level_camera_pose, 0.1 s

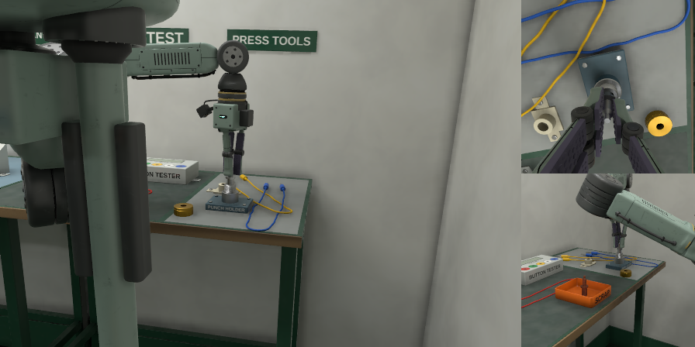R -62 205 897, 0 100 0, -37 0 -93, 9. Camera 301, 1 23 97, 100 -4 0
R485551474500600500463500407009

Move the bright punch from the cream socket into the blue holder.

R485553474500600500463500407000
